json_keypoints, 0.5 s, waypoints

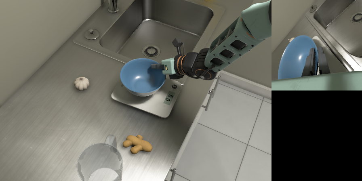R 718 260 73, 64 54 -55, 37 -84 -40, 8. Camera 39 526 875, 58 -18 -79, -29 -96 0
{"arm": {"points": [640.8, 195.5, 138.4, 712.6, 271.8, 78.4, 722.7, 248.7, 67.4]}}

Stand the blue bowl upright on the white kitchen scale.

{"arm": {"points": [640.1, 197.4, 130.1, 713.1, 270.0, 67.7, 720.4, 253.1, 59.8]}}
